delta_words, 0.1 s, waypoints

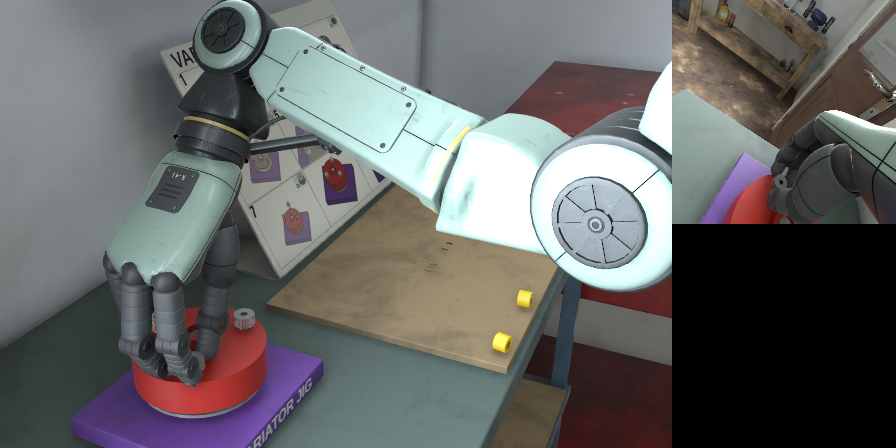R -123 386 555, 0 100 0, -50 0 -86, 14, tips 20 39 149, 31 73 150, 7 71 149, -14 50 71. Camera 1278, 0 43 90, 100 0 0

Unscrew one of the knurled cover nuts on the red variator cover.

R right 0 tipaway 0 open 8t500496500i499503500m500504500r500501499
